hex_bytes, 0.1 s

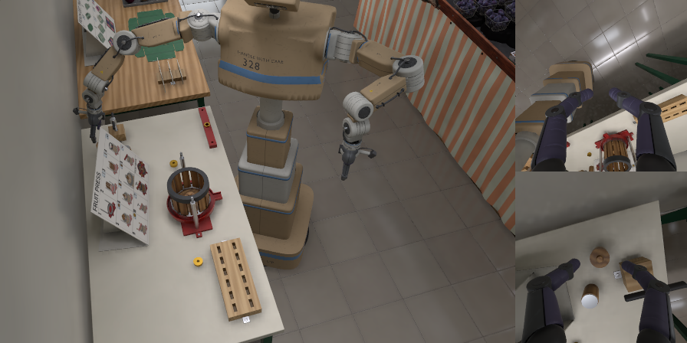R -699 1418 1388, -21 98 1, 2 -1 100, 64, tips 0 -40 146, 0 40 146. L 325 1225 1013, 0 100 0, -23 0 -97, 24, tips 0 20 146, 0 -20 147. Base. Camera 1537, 1 77 64, 100 -1 0

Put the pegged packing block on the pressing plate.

7EB7FD84E8008008007E1800800800800800800800800800800800800CF6800800800800800800800800800
